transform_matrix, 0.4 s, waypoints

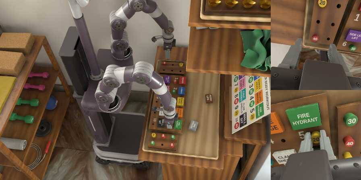R 398 -204 824, -1 1 -100, -1 -100 0, 20. L 340 266 918, -1 -1 -100, 0 -100 1, 60. Base. Camera 514 -1093 2443, -18 56 -81, 98 17 -10
right matrix: 1.000 -0.005 -0.008 0.398 -0.005 -1.000 0.005 -0.204 -0.008 -0.005 -1.000 0.824; gripper: 0.020
left matrix: 1.000 -0.002 -0.009 0.340 -0.002 -1.000 -0.010 0.266 -0.009 0.010 -1.000 0.918; gripper: 0.060
base: 0.000 0.000 0.000

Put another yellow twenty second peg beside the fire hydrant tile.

right matrix: 1.000 -0.004 -0.008 0.398 -0.004 -1.000 0.005 -0.204 -0.008 -0.005 -1.000 0.824; gripper: 0.036
left matrix: 1.000 -0.001 -0.005 0.340 -0.001 -1.000 -0.008 0.266 -0.005 0.008 -1.000 0.919
